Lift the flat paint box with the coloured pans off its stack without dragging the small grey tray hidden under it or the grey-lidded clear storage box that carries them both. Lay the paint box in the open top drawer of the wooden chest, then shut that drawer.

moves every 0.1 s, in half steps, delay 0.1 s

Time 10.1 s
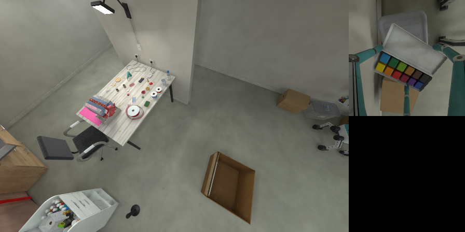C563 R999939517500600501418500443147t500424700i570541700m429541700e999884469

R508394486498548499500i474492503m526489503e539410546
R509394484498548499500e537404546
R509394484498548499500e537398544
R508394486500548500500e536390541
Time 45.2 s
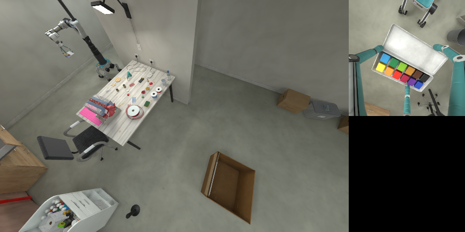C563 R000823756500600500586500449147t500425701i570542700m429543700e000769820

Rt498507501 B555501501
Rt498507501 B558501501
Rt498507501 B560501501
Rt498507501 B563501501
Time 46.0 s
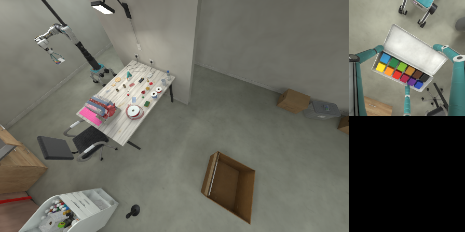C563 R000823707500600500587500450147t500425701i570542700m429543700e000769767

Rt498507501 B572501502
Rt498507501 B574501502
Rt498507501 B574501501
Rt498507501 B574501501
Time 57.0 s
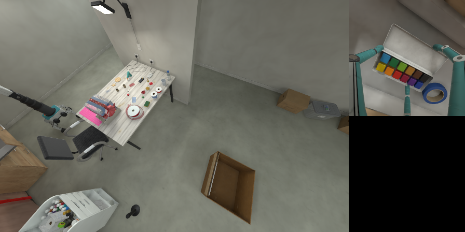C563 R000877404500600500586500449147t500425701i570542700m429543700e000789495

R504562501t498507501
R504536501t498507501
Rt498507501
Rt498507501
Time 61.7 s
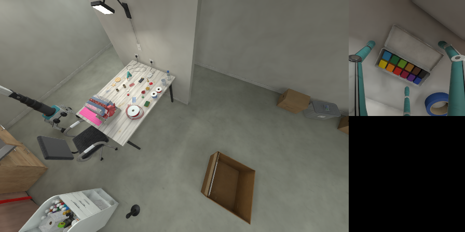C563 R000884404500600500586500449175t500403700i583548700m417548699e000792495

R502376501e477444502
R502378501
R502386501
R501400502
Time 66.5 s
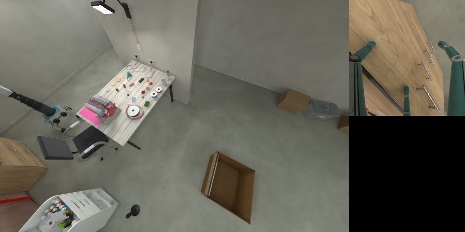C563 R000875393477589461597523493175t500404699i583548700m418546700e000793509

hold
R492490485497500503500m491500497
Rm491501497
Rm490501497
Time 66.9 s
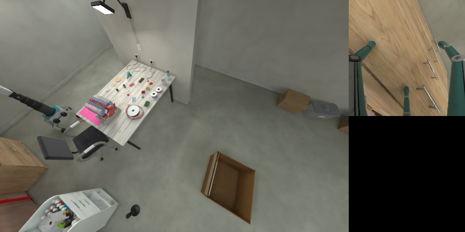C563 R000875388475587458597524493175t500404699i583548700m417547700e000794507

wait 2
R493490488m489500496
R490490483
R490490478
R488490476m488500496
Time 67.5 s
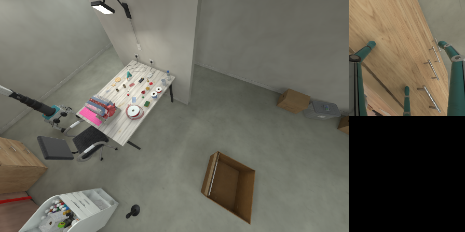C563 R000875387475587458597524492175t500404700i583548700m418548700e000794506

R488490476
R488490478
R488490478
R488490478m488500496
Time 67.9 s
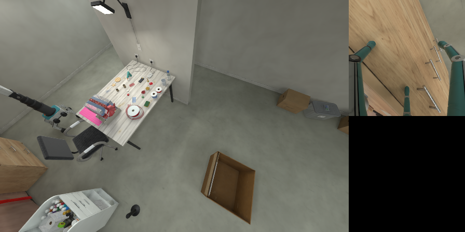C563 R000875385475587458597524492175t500404699i583548700m418548700e000794505

R490490478
R488490476m487500495
R485490471
R502500499500500500500t500491497
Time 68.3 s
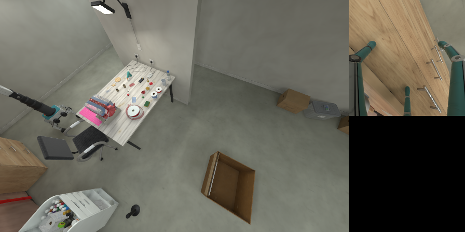C563 R000875384474587458597525491175t500405700i583548700m419550699e000794503

Rm484497496
Rt500490497m483496496
R501498498502498501500
Rt500497499
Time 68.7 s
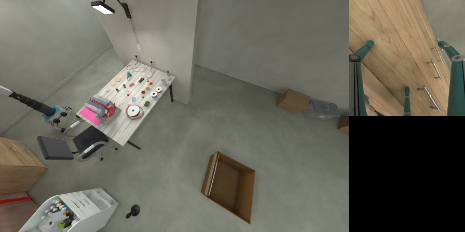C563 R000875385474587458597524491175t500399698i583548700m417549699e000795505

Rt500499499
R505494505t500500499
R519494528t500501500
R537494558t500503501
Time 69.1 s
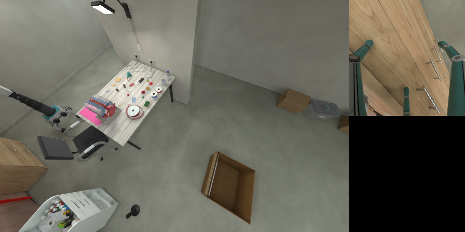C563 R000876385475587458597525493175t500398697i583548700m413548699e000795506

R556494589t500504502m495500498
R564496603t500504502m509501503
R564496605m512501504
R558496596t500501500m510501503e475500568
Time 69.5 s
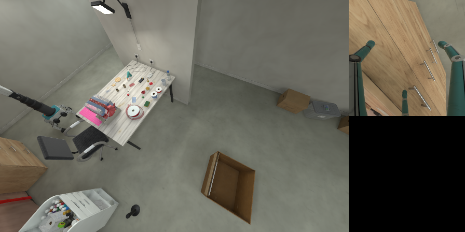C563 R000875398474587458597525492175t500403700i583548700m409548697e000796517

R552496581
R539496561
R525496536m501500500
hold
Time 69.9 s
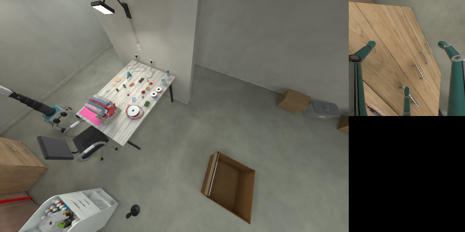C563 R000875410474587458597525492175t500403699i583548700m416548699e000796524

R507498506
hold
hold
hold
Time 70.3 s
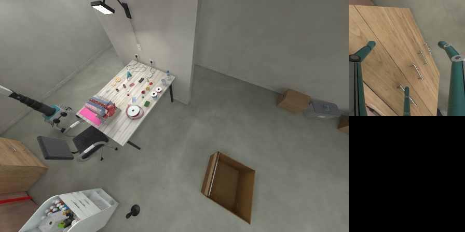C563 R000875412474587458597525492175t500403699i583548700m417548699e000796525

hold
hold
hold
hold
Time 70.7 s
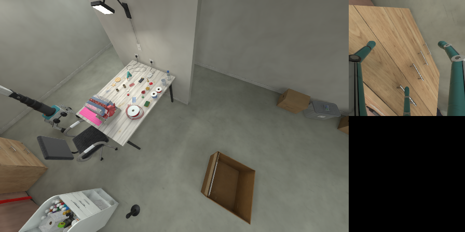C563 R000875412474587458597525492175t500403699i583548700m417548699e000796525

hold
hold
hold
hold
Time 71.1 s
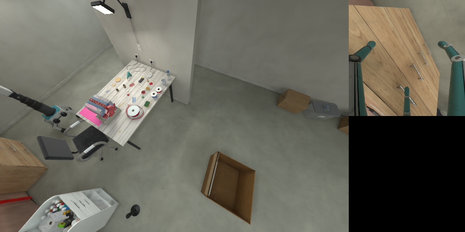C563 R000875412474587458597525492175t500403699i583548700m417548699e000796525

done
